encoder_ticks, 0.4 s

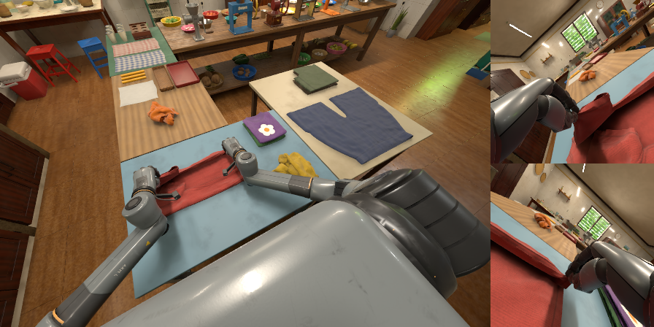R joints 8 38 -45 90 -42 -37 90, 596 -182 51, 48 0 -88, 88 0 48, 0, tips 16 50 120, 24 55 124, 6 54 124, -13 50 121. L joints 9 44 -52 111 -32 -53 83, 547 137 117, 46 -1 -89, -89 0 -46, 0, tips 16 -44 121, 24 -55 125, 6 -55 124, -13 -50 121. Torso joints 706. Base. Camera 113 -32 688, 49 -25 -83, -46 -89 0
2138,2476,1536,3075,1574,1632,3076,0,16,50,120,24,55,124,6,54,124,-13,50,121,2146,2554,1461,3309,1689,1444,2997,0,16,-44,121,24,-55,125,6,-55,124,-13,-50,121,706,0,0,2048

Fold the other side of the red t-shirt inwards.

2104,2464,1554,3054,1429,1656,3180,0,21,70,109,23,38,116,6,46,120,-13,50,121,2070,2549,1453,3292,1526,1477,3099,0,21,-69,108,22,-36,116,6,-46,120,-13,-50,121,706,0,0,2048
